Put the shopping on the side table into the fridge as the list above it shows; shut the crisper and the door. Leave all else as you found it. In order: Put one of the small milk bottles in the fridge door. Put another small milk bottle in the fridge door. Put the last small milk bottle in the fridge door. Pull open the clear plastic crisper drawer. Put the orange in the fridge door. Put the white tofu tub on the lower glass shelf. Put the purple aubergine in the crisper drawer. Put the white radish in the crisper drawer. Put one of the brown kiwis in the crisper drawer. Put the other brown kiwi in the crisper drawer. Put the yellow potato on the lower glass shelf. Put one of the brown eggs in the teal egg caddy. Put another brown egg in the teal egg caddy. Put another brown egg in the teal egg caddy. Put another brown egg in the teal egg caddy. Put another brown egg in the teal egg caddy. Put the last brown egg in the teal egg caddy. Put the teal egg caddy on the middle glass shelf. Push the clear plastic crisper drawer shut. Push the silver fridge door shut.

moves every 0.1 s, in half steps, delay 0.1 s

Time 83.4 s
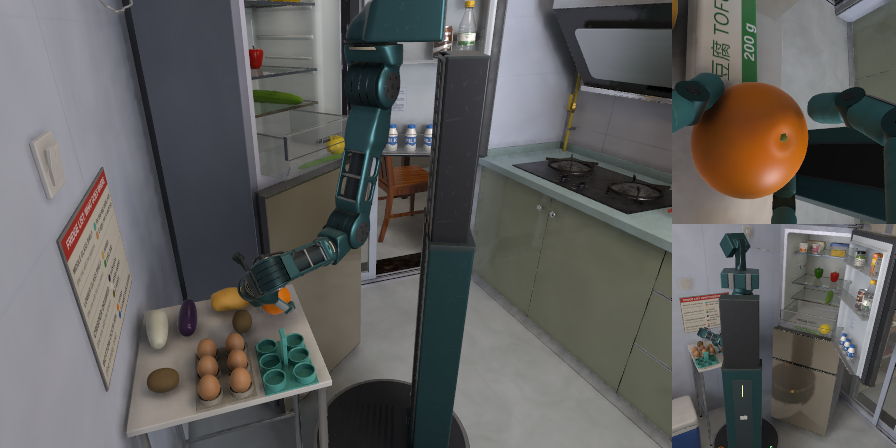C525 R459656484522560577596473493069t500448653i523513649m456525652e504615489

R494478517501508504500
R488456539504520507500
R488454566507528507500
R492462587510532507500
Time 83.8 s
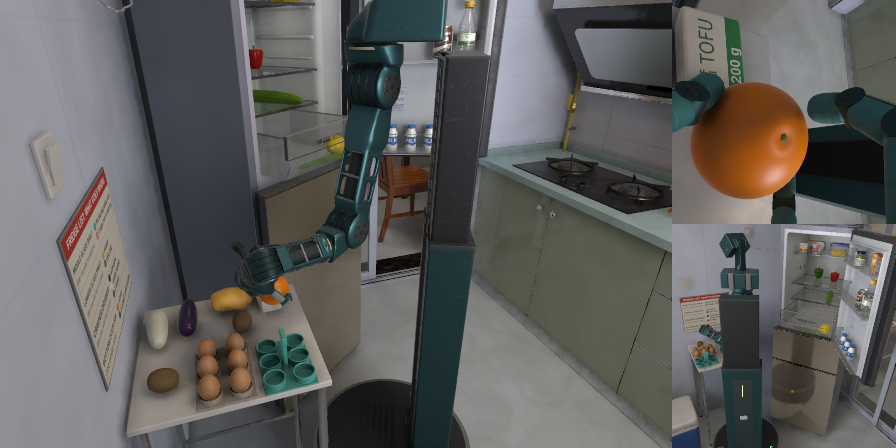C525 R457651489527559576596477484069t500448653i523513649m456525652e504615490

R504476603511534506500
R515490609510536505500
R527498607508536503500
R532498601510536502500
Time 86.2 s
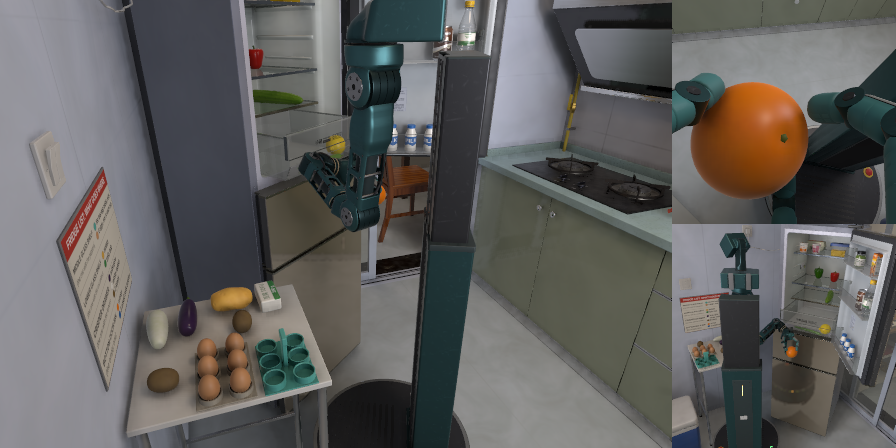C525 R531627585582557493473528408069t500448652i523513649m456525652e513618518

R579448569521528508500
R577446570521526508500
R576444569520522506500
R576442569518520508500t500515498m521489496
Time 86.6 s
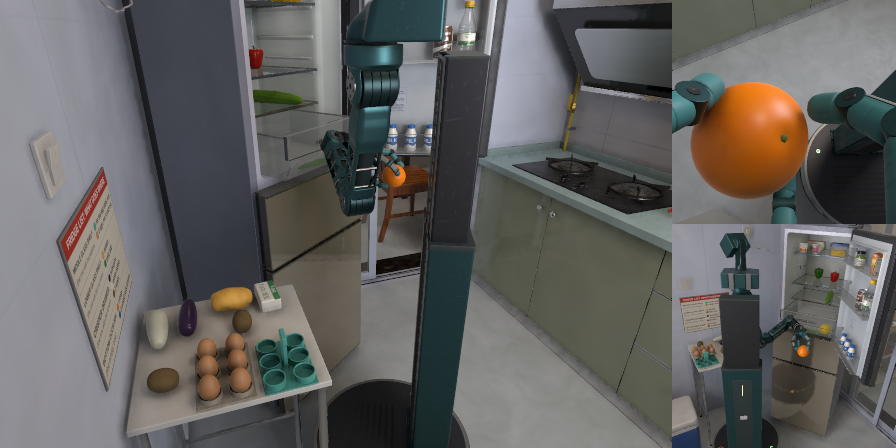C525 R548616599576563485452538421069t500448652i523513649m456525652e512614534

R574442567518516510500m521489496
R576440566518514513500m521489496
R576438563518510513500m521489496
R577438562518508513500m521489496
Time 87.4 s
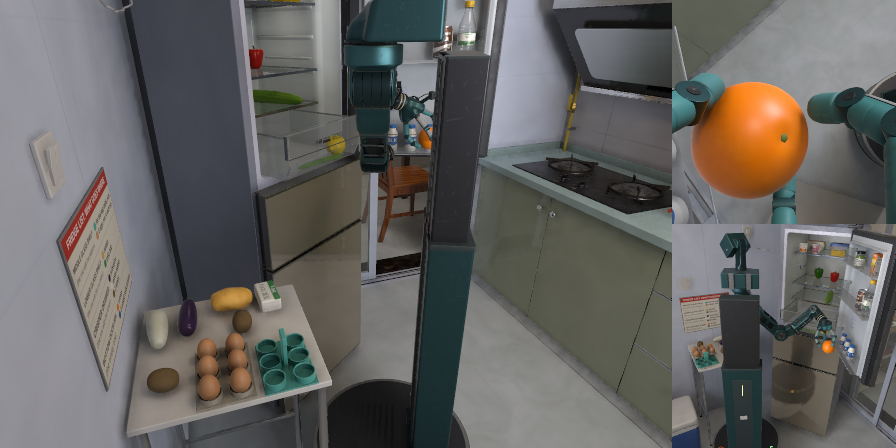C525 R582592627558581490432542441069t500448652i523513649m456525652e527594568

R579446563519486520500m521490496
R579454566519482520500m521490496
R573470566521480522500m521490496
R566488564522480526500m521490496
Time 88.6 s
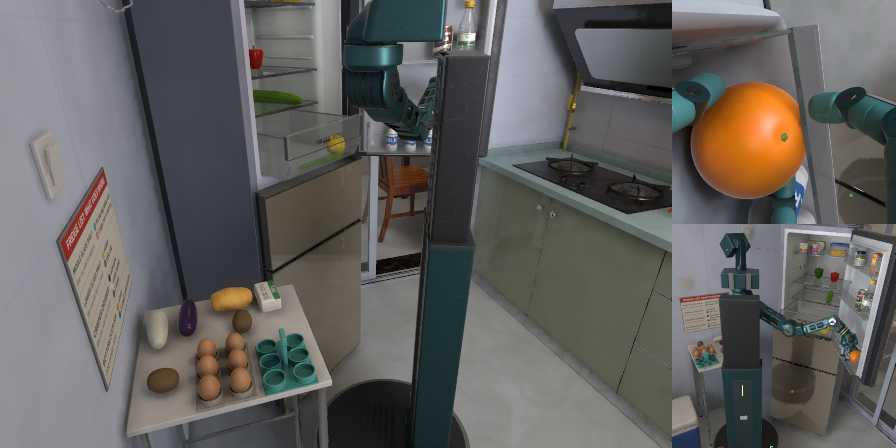C525 R611600655520595525428532438069t500448652i523513649m457525652e556572575

R500528497501500501500m521490496
R499522499m521490496
Rm522490496
Rm522490496
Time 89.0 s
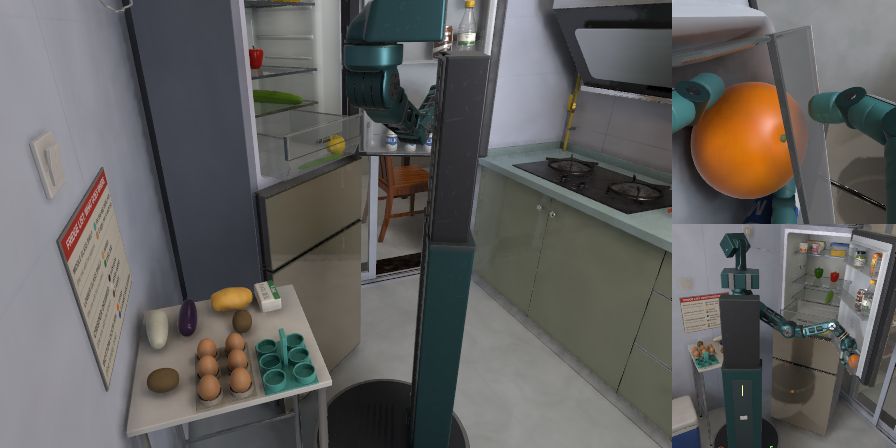C525 R611606655519595525428531438069t500448652i523513649m457525652e556574574

Rm522490496
Rm522491496
R499500499t500512499m516493498
Rt500504500m506498500
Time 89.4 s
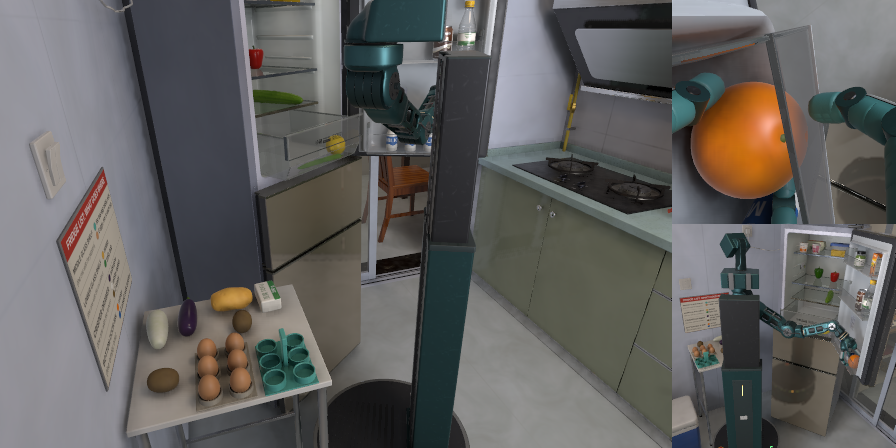C525 R611606655519595525428531438069t500448652i523514649m457525652e556574574

Rt500499500i501500500m499500500
Rt500499500i501501500
R500500500t500498500i502501500m499500500
Rt500498500i503502500m499500500
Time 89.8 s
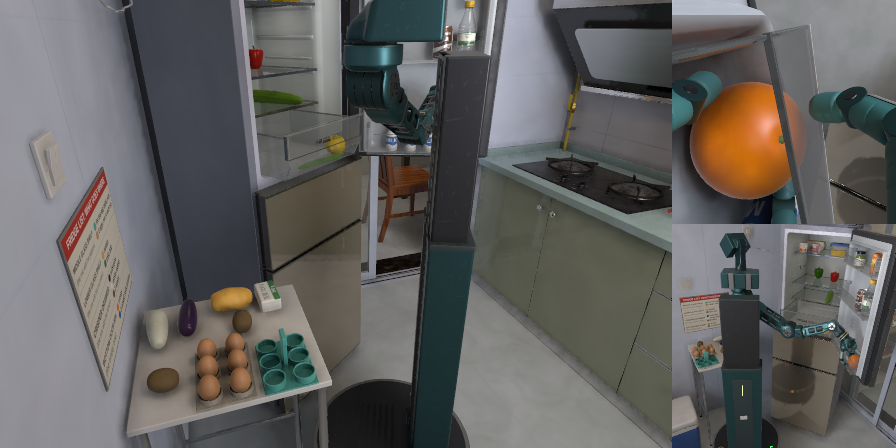C525 R611606655519595525428531438073t500446653i524514649m454527653e556574574

Rt500495500i508504501m496502500
Rt500489500i519511503m491505500
Rt500489499i523514503m490506499
Rt500496500i519511502m495503500
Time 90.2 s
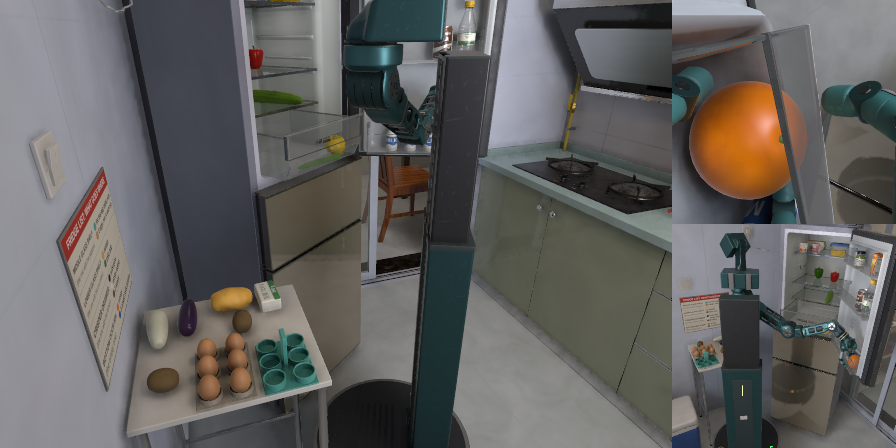C525 R611606655519595525428531438092t500438653i536521651m448530653e556574574

Rt500502500i511507501m501500500
Rt500505500i505503500m504498500
R499496499t500504500
R497480497
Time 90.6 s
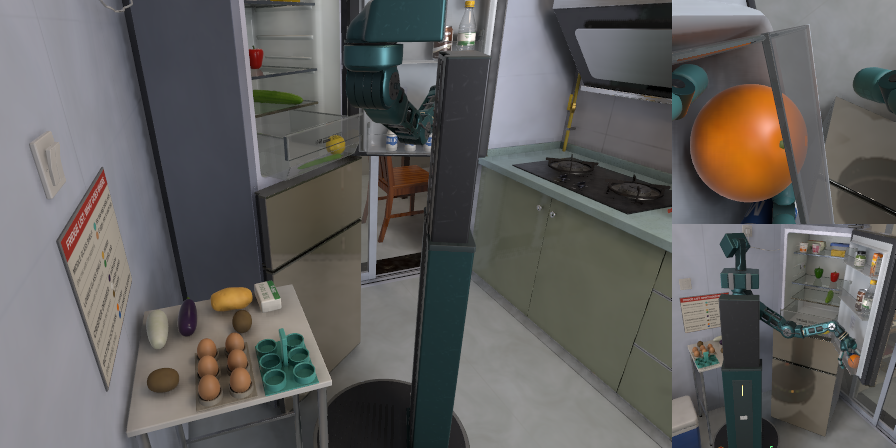C525 R611606655519595525428531438104t500438652i551529653m447531653e556574574

R493460493
R489440488499500499500
R482432484497500497500
R470432477495500494500
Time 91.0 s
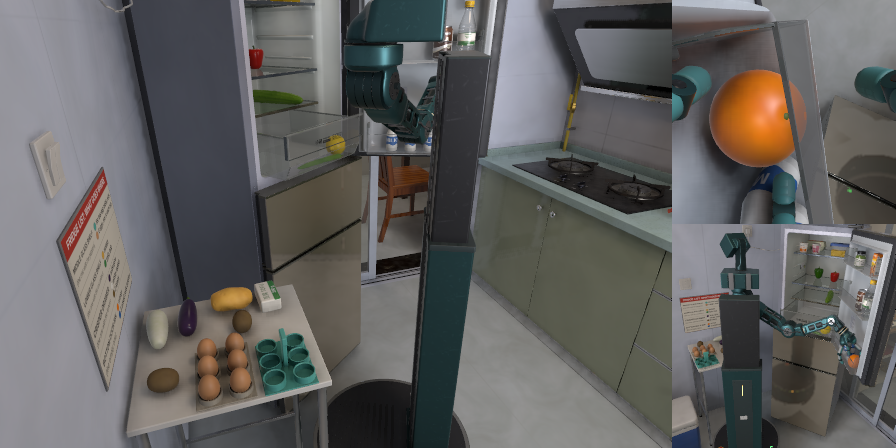C525 R609596653520595525428531438103t500440652i551530653m448530652e556573574

R454442469493500493500t500497500i503502500m497502500
R436466464490502493500t500492500i508505500m492504500
R423494460486502494500t500488500i512507500m489506500
R413518458482500492500i509505500
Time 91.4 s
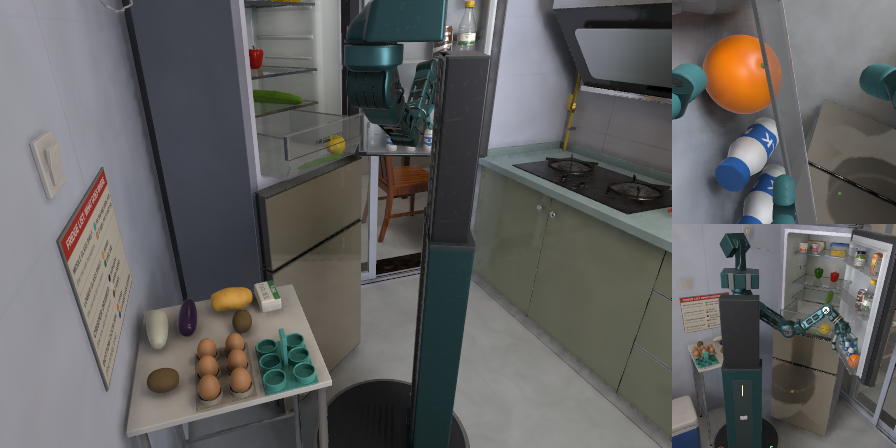C525 R596586645526595518430531436118t500433653i558534653m442534653e548578575

R408536458480498494500
R408550458482498495500
R412554459482498495500
R412558459485496495500
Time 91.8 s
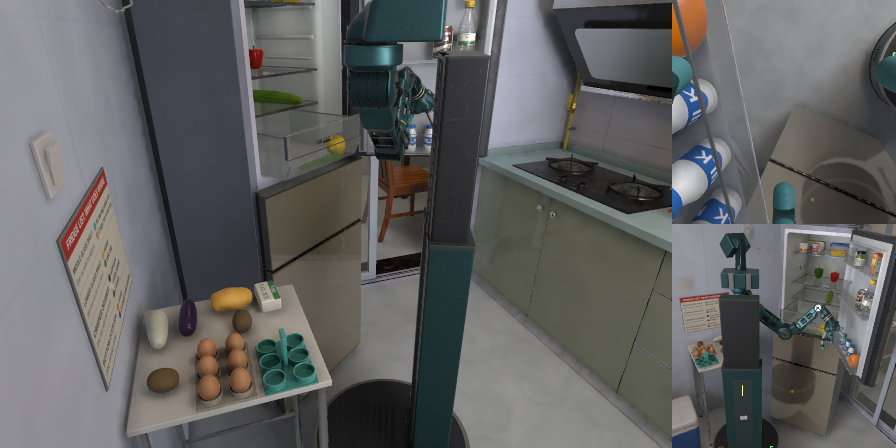C525 R579594637529595508432527432128t500428653i563536653m437536653e539586573

R412558459486494497500
R413558458486492497500
R415556459486490497500
R415556457486488497500
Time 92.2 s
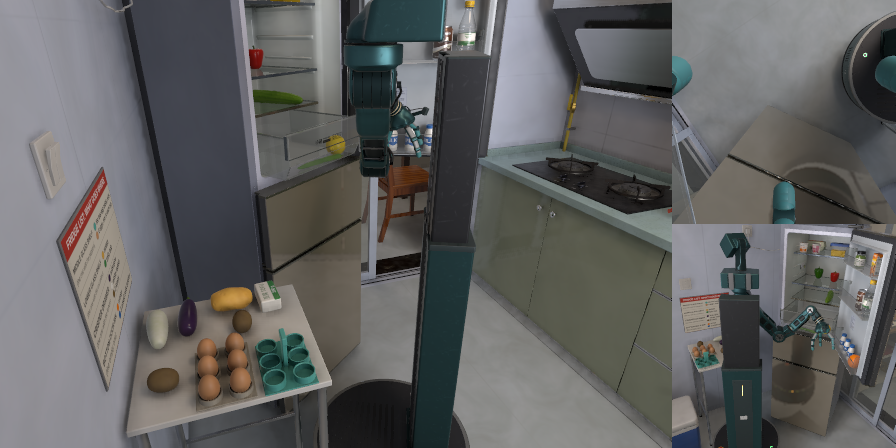C525 R560607627533595500436522426128t500427653i563536653m437536652e526597565

R416554455487486498500
R418554451487484498500
R419554450487482498500
R418552448489480497500
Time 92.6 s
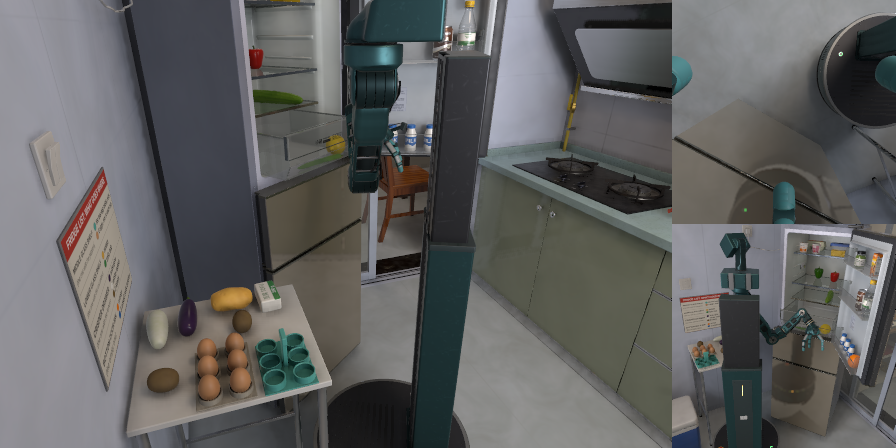C525 R542618617535593495445516418128t500427653i563536653m437536652e517605554

R418550445490478498500
R420548441489478500500
R421548440489476500500
R423546438492474500500
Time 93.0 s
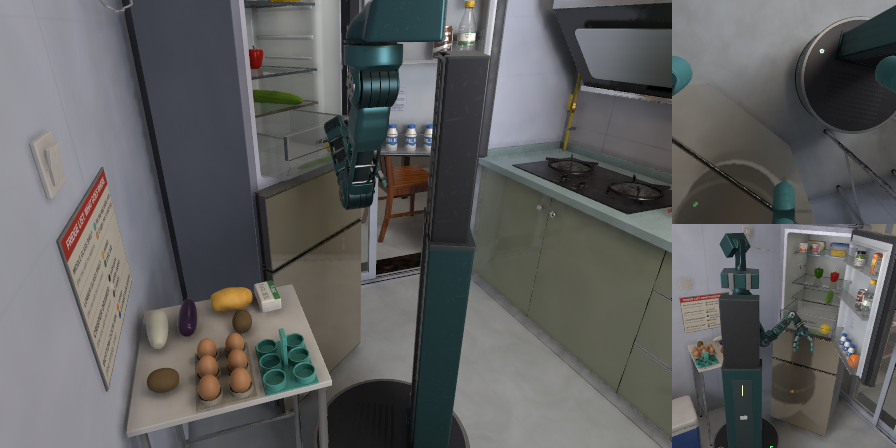C525 R525629605538592494460510409128t500427653i563536653m437536652e511612540

R425544436493474501500
R426542433491474503500
R426542430491474503500
R428540427491472503500
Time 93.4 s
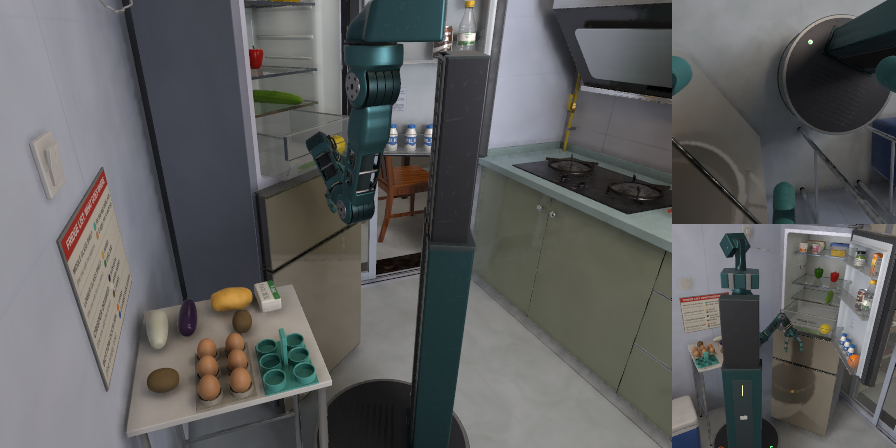C525 R506640589539592497482504402128t500427653i563536653m437536652e511617523

R431538424493470504500
R431536422493470507500
R433534420493470507500
R436532418493468510500
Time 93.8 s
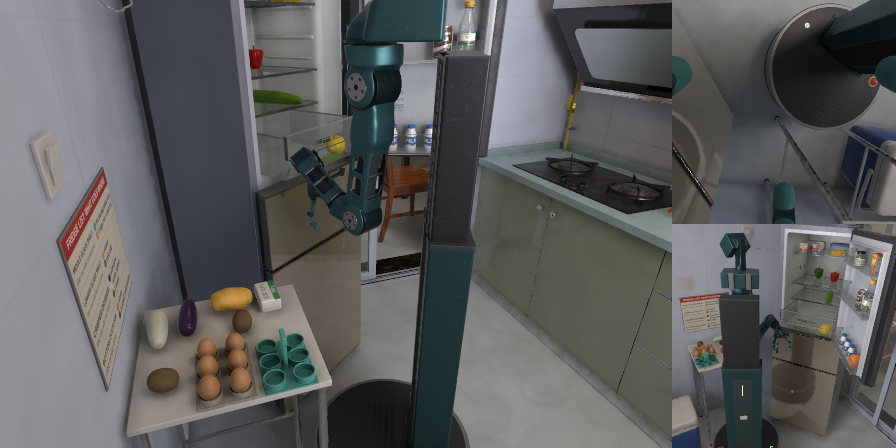C525 R491648572537593501505499400128t500427653i563536653m437536652e515619512

R439530415493468510500
R440528411491468511500
R442526409493466513500
R445524409492466515500
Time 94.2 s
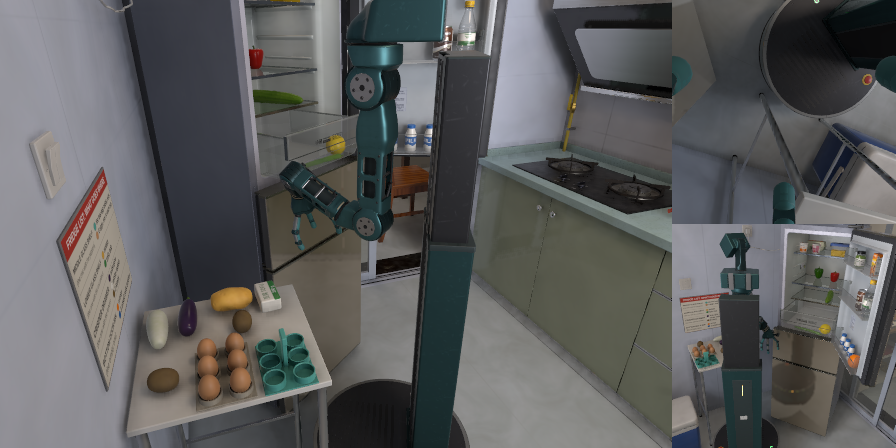C525 R479653555530595504527496404128t500427653i563536653m437536652e521619507

R447520407491466517500
R452516405490466518500
R456516404490466518500
R457512403488468519500
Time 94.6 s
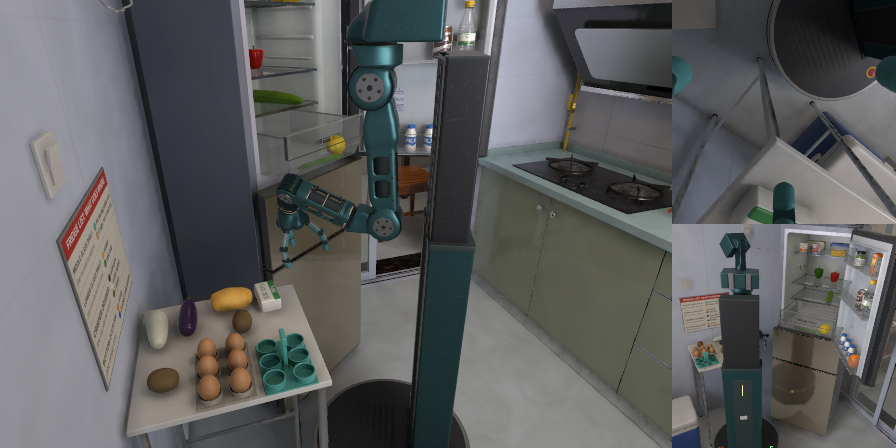C525 R467658532516598506554496416128t500427653i563536653m437536652e531618507

R462508404487470521500
R467506410488472519500
R471504417488474517500
R476500431490478515500
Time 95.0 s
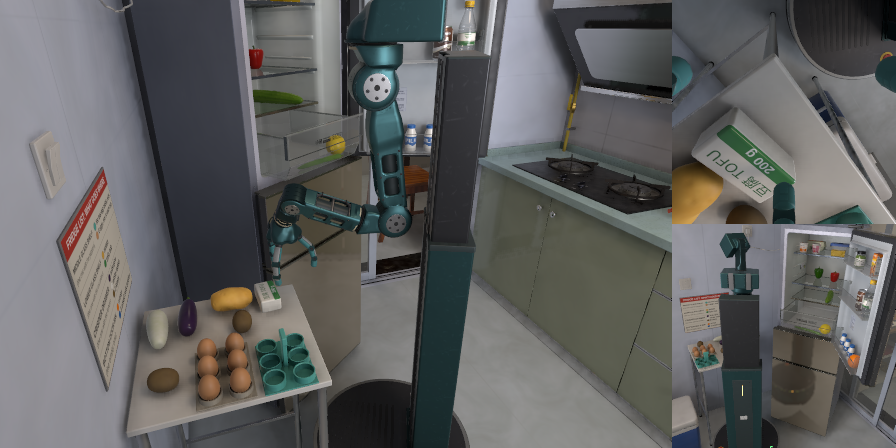C525 R460660513503600500571498430128t500427653i563536653m437536652e534617510

R484500449490484512500
R492500471
R496500490497498503500
hold
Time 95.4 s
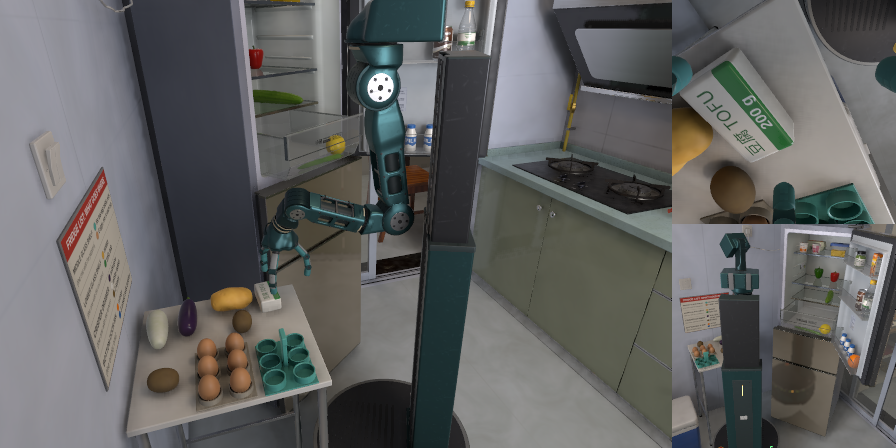C525 R458660505497600496576500435128t500427653i563536653m437536652e535617512

hold
R499522501
R497544500
R499548499
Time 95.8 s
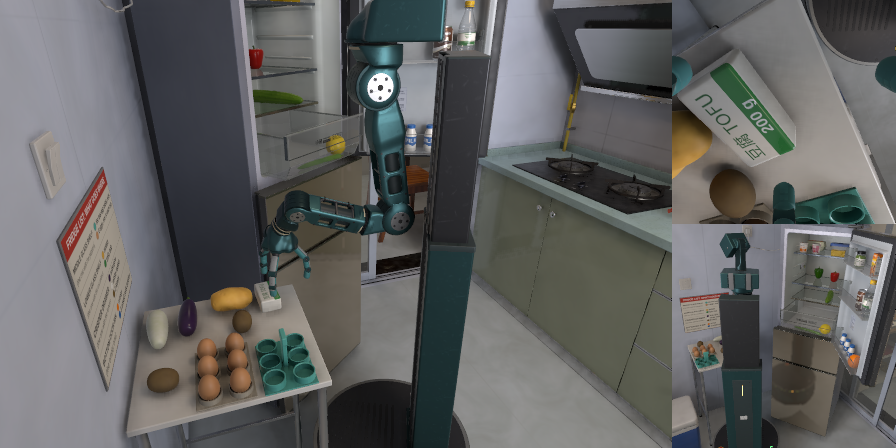C525 R458663505497600496576500435128t500427653i563536653m437536652e536617512

R499540499
R499532499
R499524499
R500512500
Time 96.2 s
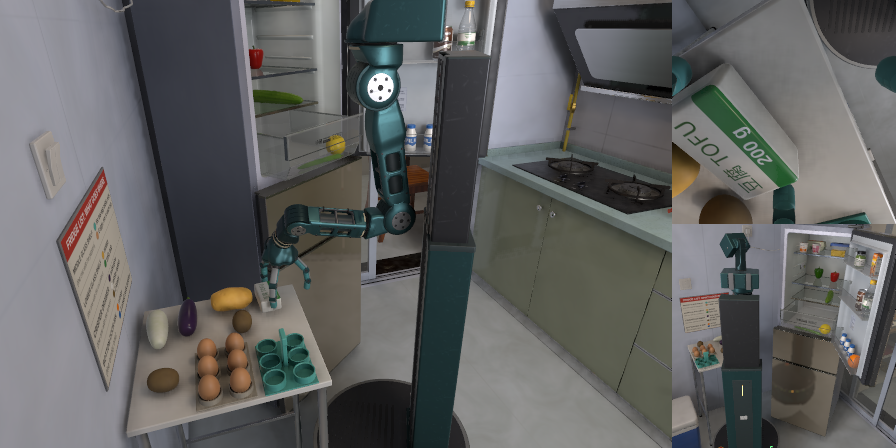C525 R457671505497600496576500435128t500427653i563536653m437536652e536617512

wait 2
Rt500504500i498499500m502499500
Rt500510500i493496500m507496500
Rt500513500i490494500m510494500
Ri490494500m510494500
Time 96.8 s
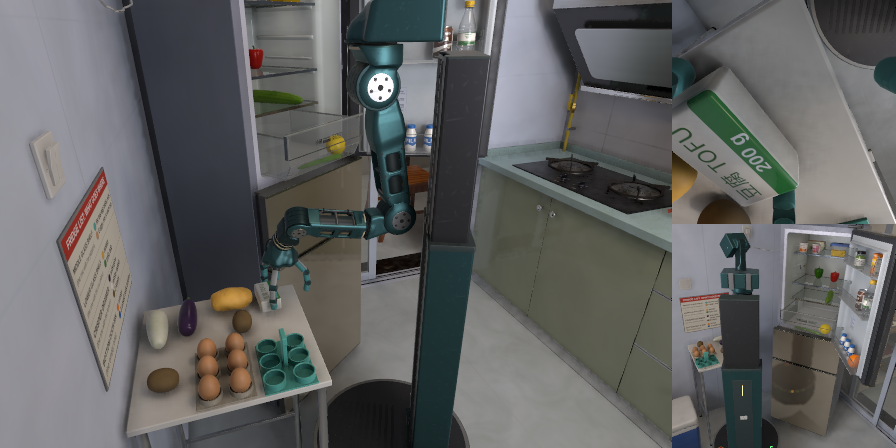C525 R457672505497600496576500435118t500434653i559534653m441534652e536617512

Rt500494500i490494500m499500500
Rt500497501i498499501m505497501
Rt500504501i493496500m512493501
Rt500513501i488493500m519489500
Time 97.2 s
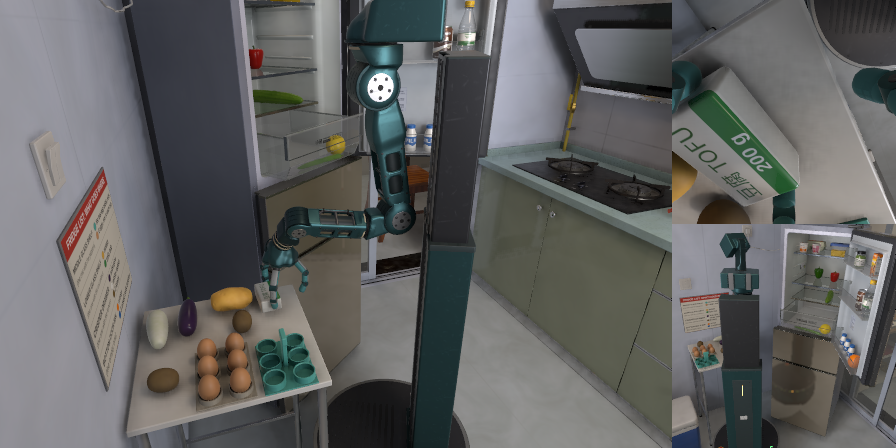C525 R457672505497600496576500435111t500432653i550529653m443533652e536617512

Rt500514500i486492499m518490499
Rt500520499i485492498m522487498
Rt500520499i490494498
R498492507
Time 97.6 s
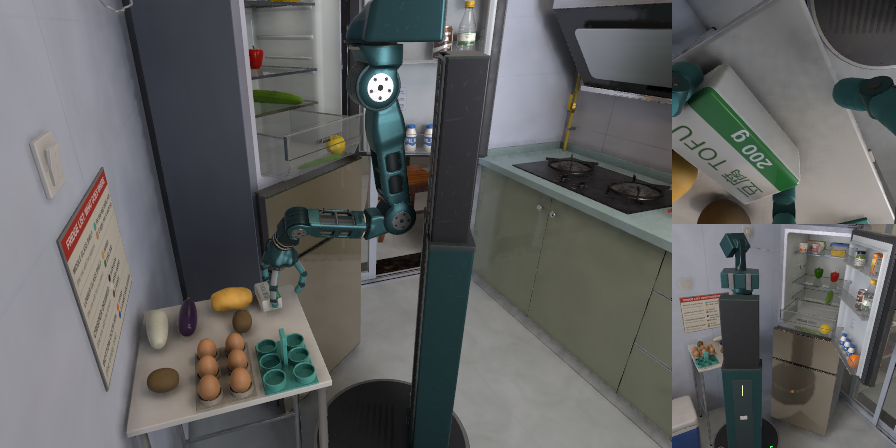C525 R457672505497600496576500435094t500436653i535520652m447530653e536617512

R495482513500502497500m522487498
R494472517t500516500i501500500m521488498
R492468518500502497500t500513500i503502501m519489499
R495480513t500512500i505503501m517490499
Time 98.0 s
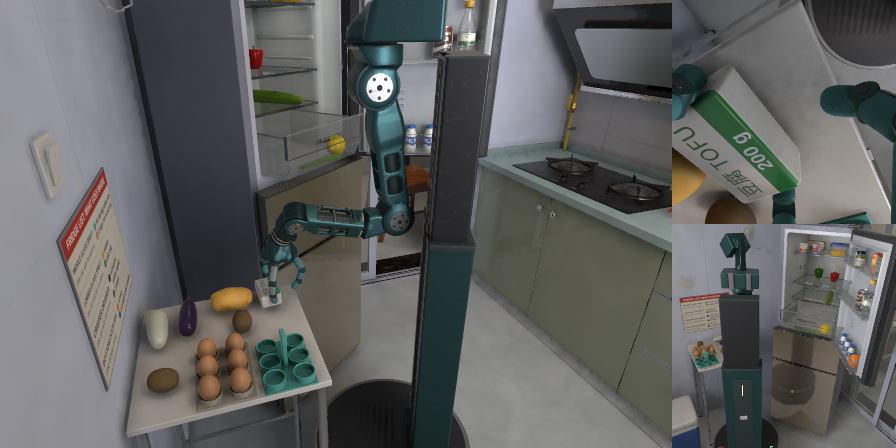C525 R457669508498600496576499435090t500437652i531518651m447530653e535617511

R498492504500502500500t500511500i506503501m515491499
hold
Rt500513500i500500499m518490499
R499496501t500516500i495497499m522487498
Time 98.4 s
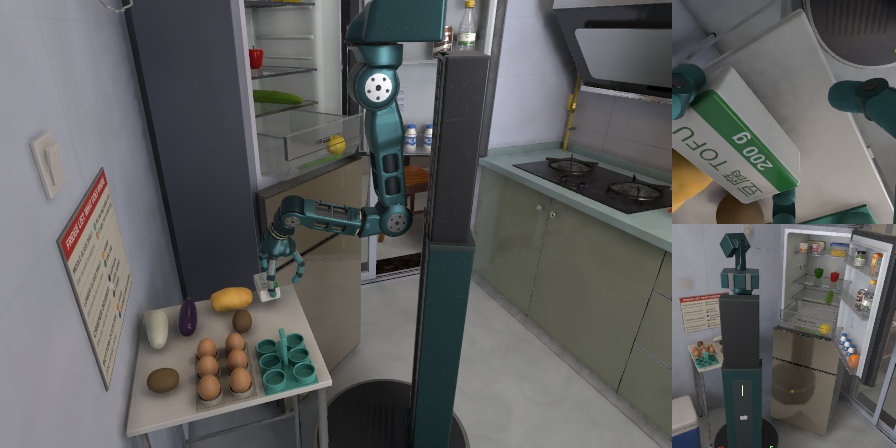C525 R456666509499600496575498434095t500436652i536521652m447531653e534617510

R491476514499502499500t500517500m523487498
R484450529494502497500
R475428543492502497500t500516500m522488498
R472416552489500500500t500515500i501501500m520489498
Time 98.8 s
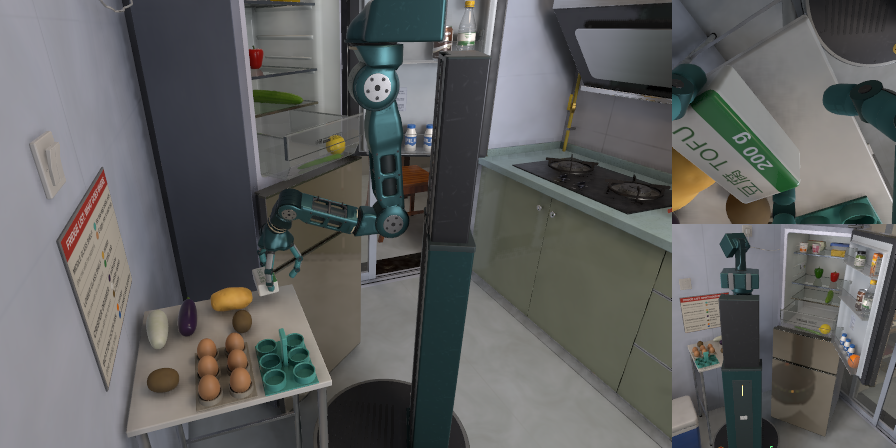C525 R454661512500600494574496433091t500437652i532519651m447531652e531618509

R466410554486494505500t500513500i503502500m518490499
R466408554486488508500t500512500i504503500m517491499
R469406554487484512500i504502500m516491499
R470406553488482519500m517491499
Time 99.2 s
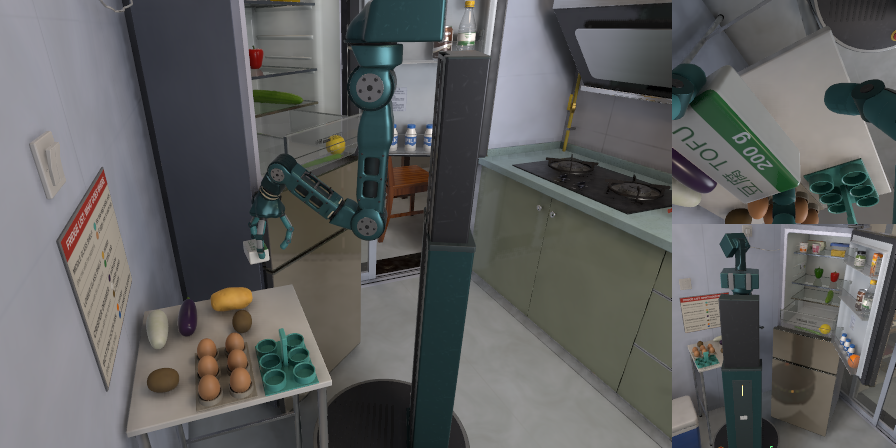C525 R447642523498599484577491437093t500436652i534520651m447530652e516619509

R474404552489480524500t500516500i497498500m521489498
R479402550491478525500t500517500i495497500m522488498
R484402550494478528500m522488498
R492402549495478530500
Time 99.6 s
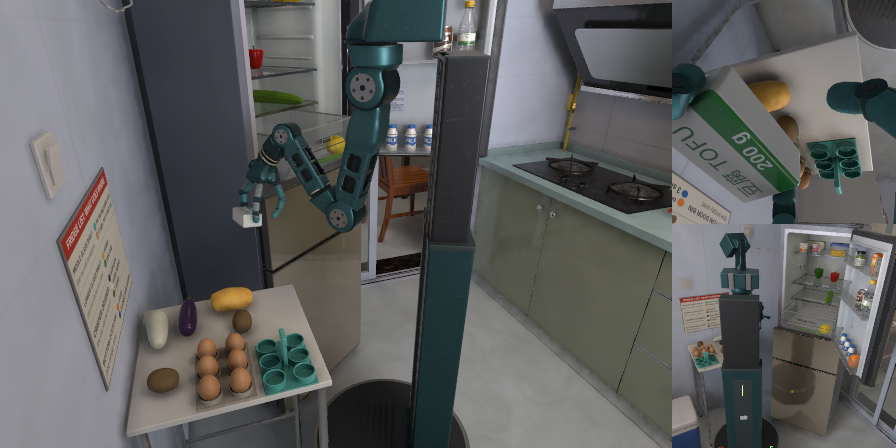C525 R441621534486596475586500450092t500436652i534520651m447530652e502616518

R500402550496480531500t500515500i501501500m520489498
R507400551498482532500t500513500i504503500m517491499
R517402550498488530500t500511501i507504501m515492500
R525406550496496525500t500510501i506504501m514493500
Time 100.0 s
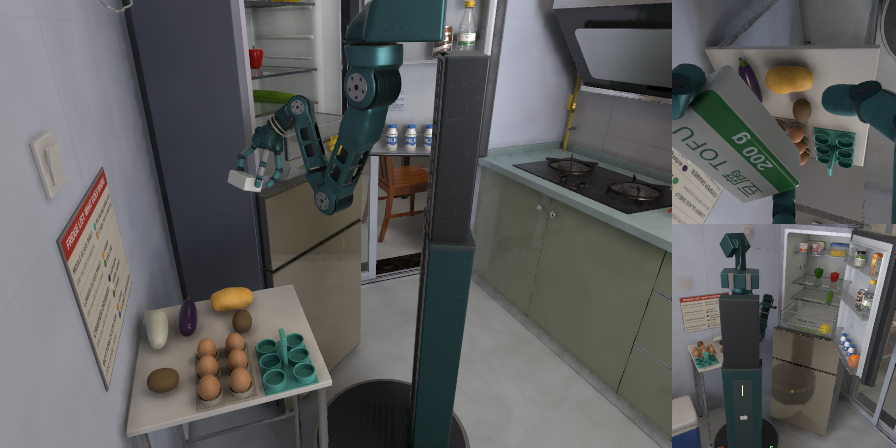C525 R440600545468590470591520463092t500436652i533519651m447530652e495611535

R537412553494506522500t500512500i502501500m516492499
R542416556490514518500t500516500i495497499m521489498
R549422561491520514500t500517500i493496499m522488498
R552426564495524513500m522488498
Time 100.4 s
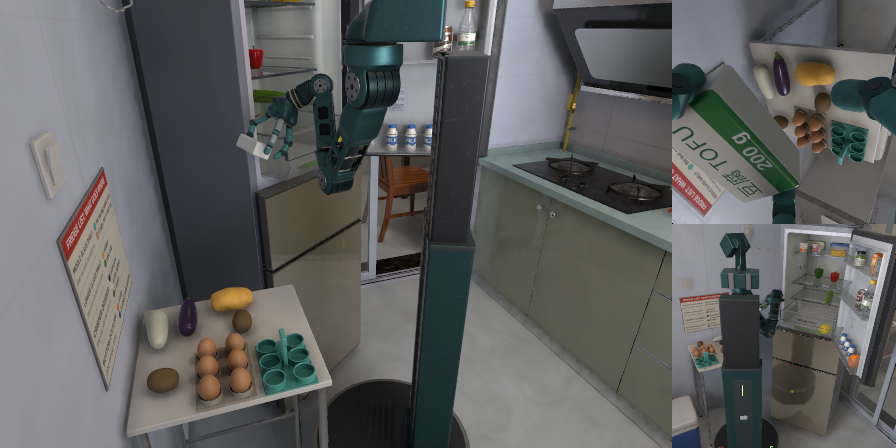C525 R447580557452582468585533459095t500436652i537521652m447531652e497602553

R548434571504526510500m522488498
R542440579511526506500t500515500i501501500m520489498
R533448587516528502500t500513500i504502501m518491499
R523458594517528498500t500511500i506504501m515492499
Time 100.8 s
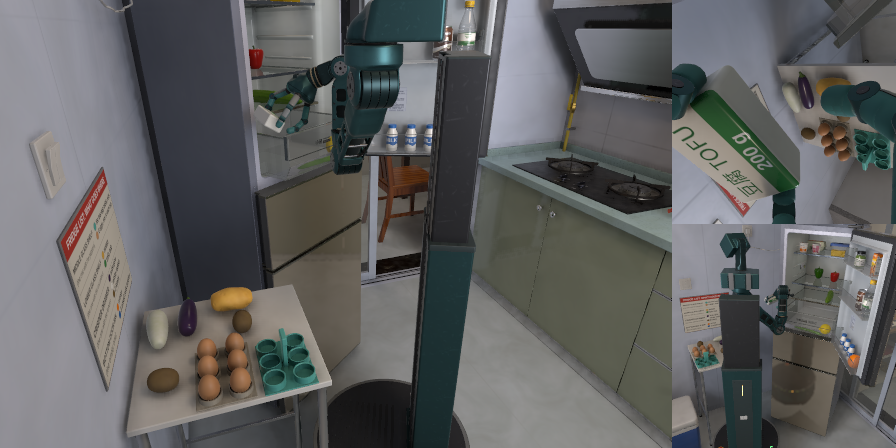C525 R458564576441579482572541444091t500437652i532518651m447530652e507590571

R510472601513526493500t500510501i506504501m514493500
R498482606509528489500m515492499
R484494606505528482500t500514500i498499499m519490499
R474504601501530477500t500517500i494496499m522488498
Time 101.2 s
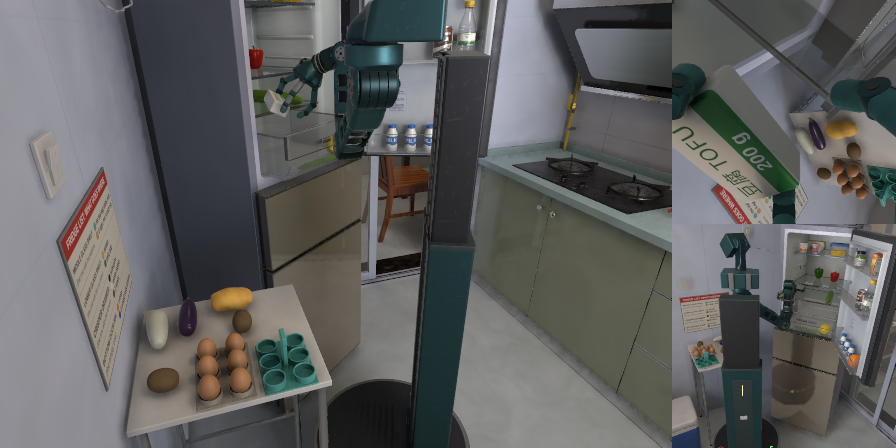C525 R460559595443582499563543435096t500436652i538522652m447531652e506584576

R468510588496530479500i493496499m523488498
R467512573492530480500m523488498
R467510556489532480500i499499500m522489498
R472506543491534481500t500514500i502501500m519490499
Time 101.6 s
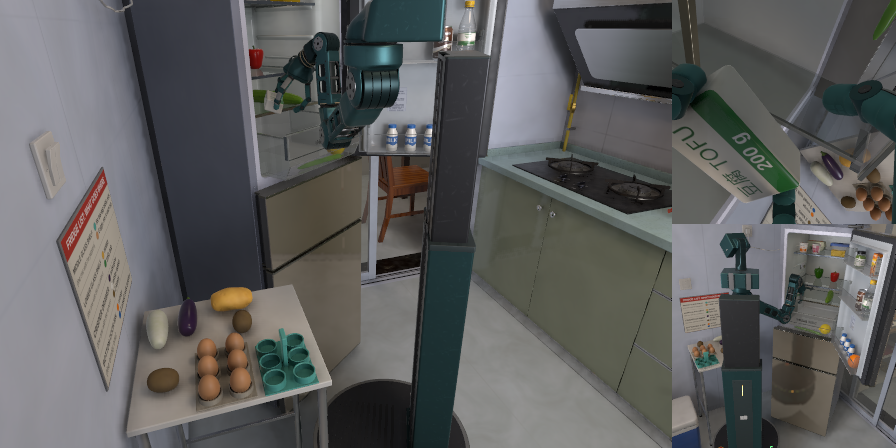C525 R454561617460591506551528419091t500437652i532518651m447531652e493574578

R475502535491532484500t500512501i505503501m517492500
R477502528489528486500t500510501i507504501m515493500
R473504518493516487500m514493500
R464508512500502492500t500513500i501500500m518491499
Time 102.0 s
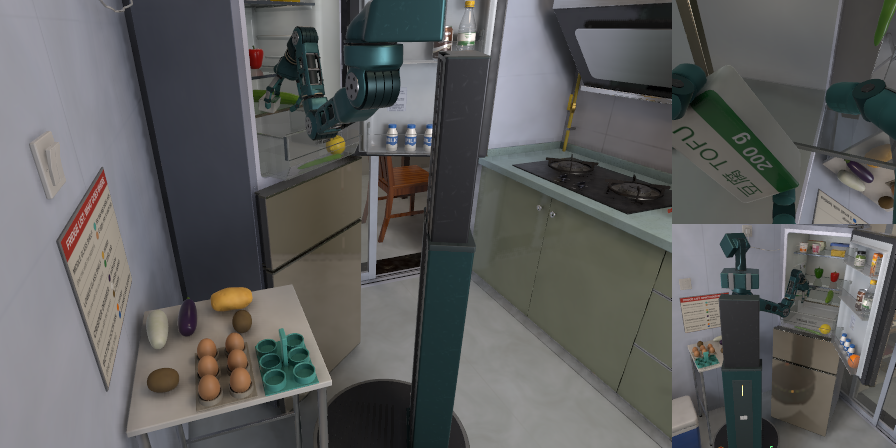C525 R450562624471596506536517408094t500436652i535520652m447531652e486569578

R456514514507492504500t500516500i494497499m522489498
R451516516511488517500t500517500i493496499m523488498
R458514517509492524500m523488498
R467510515506496527500m522489498
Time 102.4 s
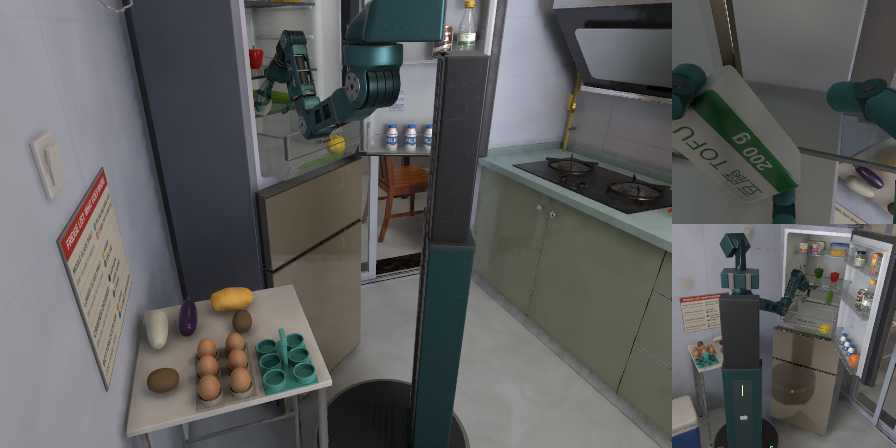C525 R440565628467594509539522411091t500437652i533519651m447531652e483571576

R476508512502500526500t500515500i501501500m520490499
R479508509498504524500t500512500i504503500m518491499
R481506507498504521500t500511501i507504501m516493500
R486506505498504521500t500510500m515493500
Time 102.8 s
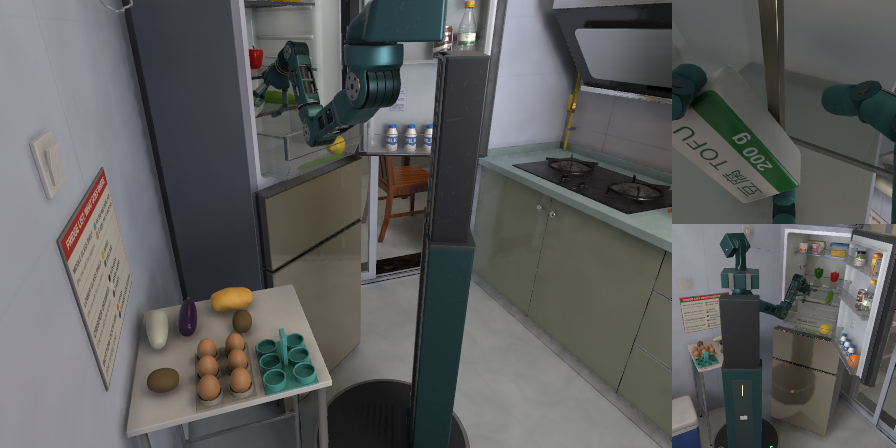C525 R434567631453588510534528410091t500437652i533519651m447531652e485574575

R486508505497504520500t500512500i502501500m517492499
R486510505495504518500t500516500i495497499m522489498
R487510507497506517500t500517500i494496499m523489498
R487512507497506517500m523489498
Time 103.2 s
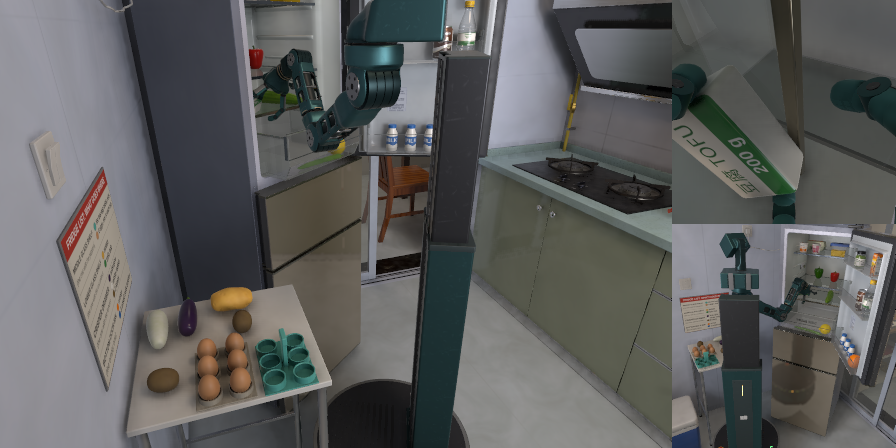C525 R431568632441580509527530409095t500437652i536521652m447531652e488578573

R487512504497504514500t500516500m522489499
R490512504495502510500t500514500i502501500m520491499
R491516505t500512501i504503501m518492500
R491518505t500510501i506504501m516493500
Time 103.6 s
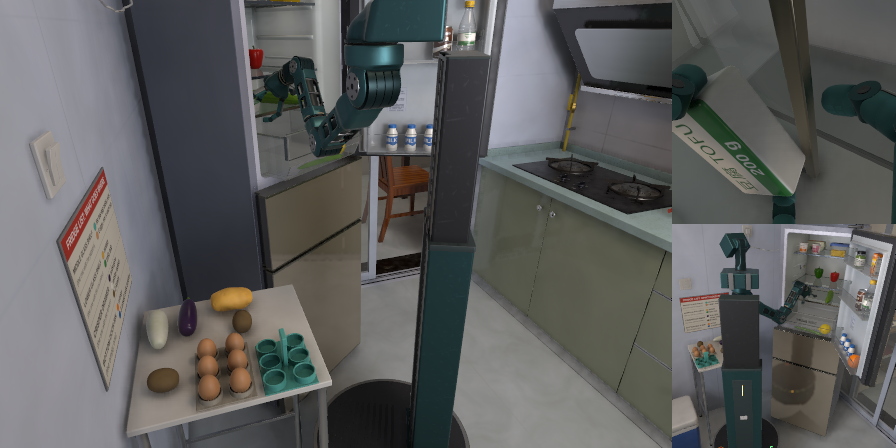C525 R428569633433574508521530407091t500437652i532518651m447531652e489581572

R496516504500500497500t500509501i506503501m515494500
Rt500512500i501501500m518492499
Rt500516500i495497499m523489499
Ri493496499m525489498
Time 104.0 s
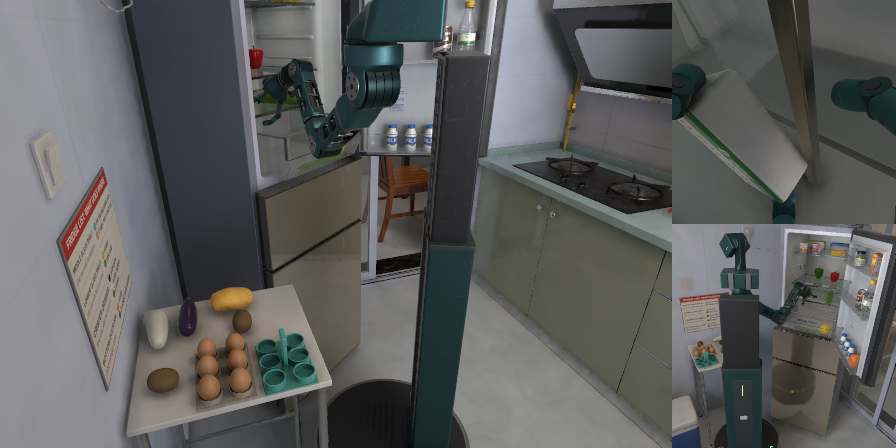C525 R427571633432573509521531407096t500436652i538522652m446531652e489582571

Rt500512500i496498499m519491499
Rt500504500i502501500m506497500
Rt500499500i506503501m499500500
Rt500498500i506504501m499501500
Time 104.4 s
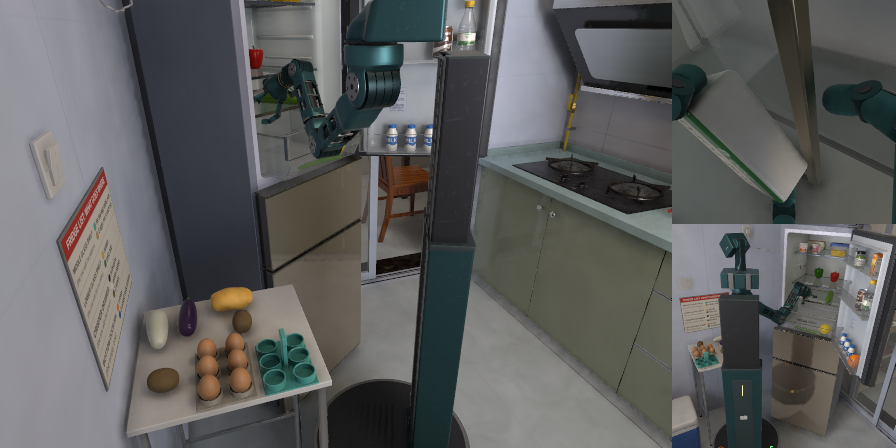C525 R427571633432573509521531407092t500437652i533519651m446531652e489582571

Rt500498500i505503500m499501500
Rt500498500i504502500m499500500
Rt500495500i507504500m497502501
Rt500492500i516509501m492505501
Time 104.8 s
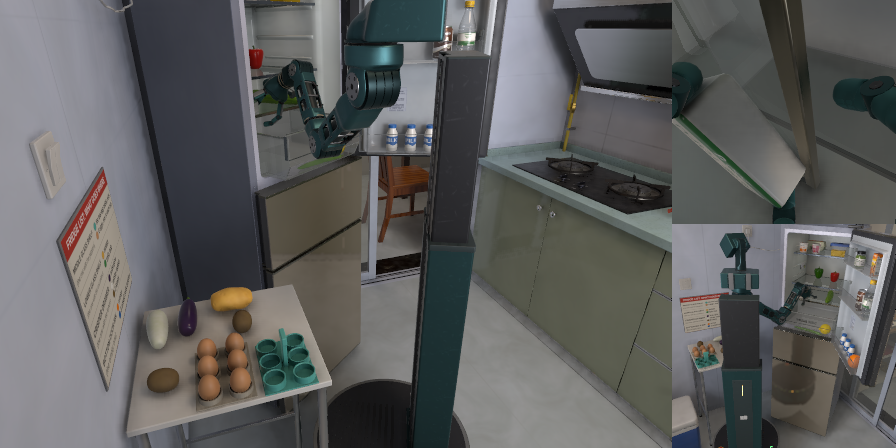C525 R427571633433574508522530407102t500434652i539523652m442533651e489582571

Ri520512501m491505501
Rt500498500m496502500
Rt500502500m501499500
Rm504498500
